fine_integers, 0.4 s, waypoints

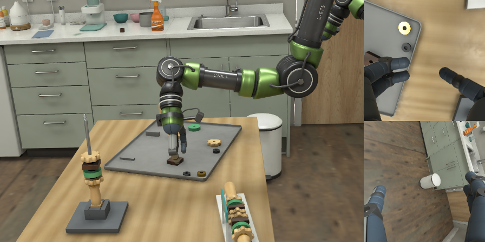R 496 -230 240, 83 -12 -54, 38 -58 72, 126, tips 0 -75 146, 12 74 147, -12 74 147. L 311 587 83, -3 -8 -100, -68 73 -4, 43, tips 0 31 130, 12 -29 131, -12 -30 131. Base. Camera -695 1393 675, 72 -59 -35, -65 -76 -6
49619,-23019,24035,21403,10172,10826,12610,0,-7488,14557,1151,7370,14671,-1152,7370,14671,31124,58701,8251,11253,-28642,1014,4325,0,3083,12963,1152,-2949,13095,-1151,-2955,13084,0,0,0

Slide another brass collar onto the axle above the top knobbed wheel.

49601,-23036,24042,21403,10196,10826,12610,0,-7483,14560,1152,7361,14675,-1151,7361,14675,32056,50262,4651,10838,-27770,1752,4313,0,3106,12970,1152,-2930,13156,-1151,-2933,13146,-1,34,-8
